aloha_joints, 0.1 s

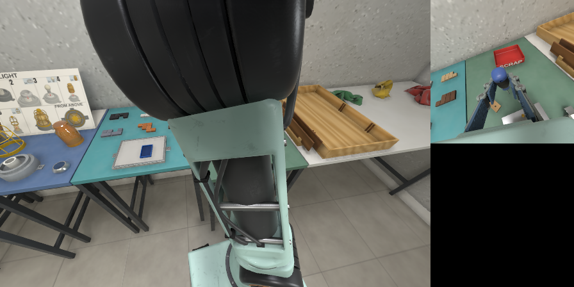R joints -66 18 -89 131 112 18 -103, 557 -141 165, 77 -21 -60, -26 -97 1, 33. Torso joints 262. Base. Camera -5 114 550, 68 -18 -71, -26 -97 0
[-1.156, 0.317, -1.560, 2.290, 1.953, 0.316, -1.805, 0.24, 0.262, 0.000, 0.000, 0.000]

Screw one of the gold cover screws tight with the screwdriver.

[-1.085, 0.248, -1.461, 2.225, 1.495, 0.238, -1.388, 0.01, 0.260, 0.000, 0.000, 0.000]
